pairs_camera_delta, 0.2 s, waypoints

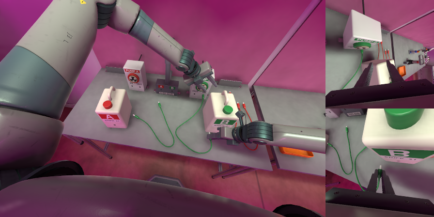R 263 156 687, -33 27 90, 93 25 27, 14. L 258 -119 689, 67 30 68, 74 -33 -59, 50. Base. Camera 726, 0 -57 -82

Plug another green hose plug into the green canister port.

R: position x=+21 y=+6 z=-3 rotation rx=+0.5 ry=-4.7 rz=+3.9 grip=-14 | L: position x=+21 y=+7 z=-33 rotation rx=-0.1 ry=-5.8 rz=+4.1 | base forward=+0 left=+0 turn_left=+0.0
